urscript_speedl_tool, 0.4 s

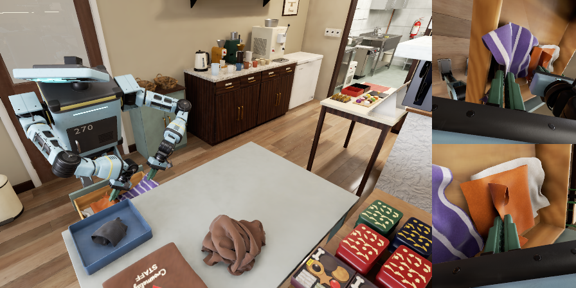R -570 937 968, -49 77 -41, -58 -64 -51, 4. L -382 883 1084, -47 79 -40, -59 -62 -52, 5. Base. Camera 1649, 0 51 86, 100 0 0

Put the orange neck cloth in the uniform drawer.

speedl(in_tool([-0.001, -0.007, -0.016, 0.00, 0.00, 0.00]), a=5) # right
rq_move(205) # right
speedl(in_tool([0.000, 0.000, 0.000, 0.00, 0.00, 0.00]), a=5) # left
rq_move(248) # left
set_base([0.000, 0.000, 0.000])
